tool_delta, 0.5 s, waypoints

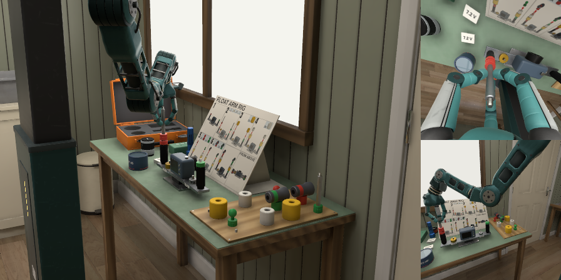R -175 444 1851, 0 100 -1, 28 -1 -96, 11, tips 0 -16 152, 11 6 152, -12 7 152. Base. Camera 635, 0 27 96, 100 0 0

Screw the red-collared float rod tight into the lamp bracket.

R501500500500501374502t500499500i501501500m500501500 B500500500
